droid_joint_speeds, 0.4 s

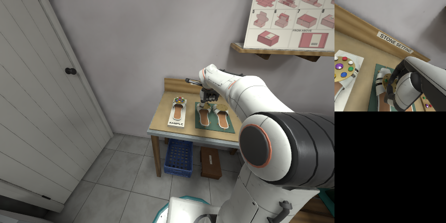R joints -8 9 95 -39 54 28, 686 36 903, -1 0 -100, 92 -39 -1, 0, tips 24 51 155, 26 78 157, 9 63 96, -14 59 85, -30 57 77. Torso joints 287. Base. Camera 25 172 1364, 76 14 -64, 18 -98 0

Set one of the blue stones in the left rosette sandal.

[0.01, 0.00, -0.01, 0.01, 0.00, -0.01, 1.00, 0.000, 0.000, 0.000, 0.000, 0.000, 0.000, 0.000, 0.000, 0.000, 0.000, 0.000, 0.000, 0.000, 0.000, 0.000, 0.000, 0.000, 0.000, 0.000]
